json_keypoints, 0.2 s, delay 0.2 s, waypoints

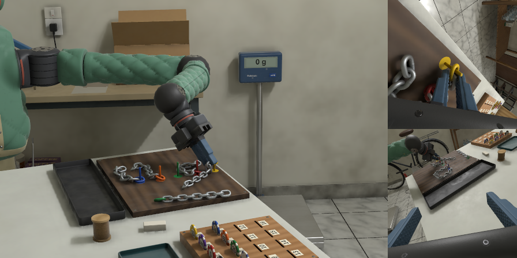R 687 -109 186, 46 80 -39, 85 -53 -7, 110. L 920 471 28, 59 27 -76, 69 32 65, 13. Camera 2372 -289 617, -86 42 -29, 45 89 -2
{"right": {"points": [631.9, -204.9, 233.2, 632.1, -75.2, 190.8, 742.3, -143.4, 181.7]}, "left": {"points": [848.5, 438.1, 119.2, 930.9, 476.1, 39.0, 908.2, 465.4, 17.4]}}

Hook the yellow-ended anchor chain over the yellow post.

{"right": {"points": [631.9, -204.5, 233.0, 632.1, -74.7, 190.7, 742.4, -143.0, 181.7]}, "left": {"points": [848.4, 438.1, 118.4, 934.9, 478.1, 42.1, 904.1, 463.4, 12.7]}}
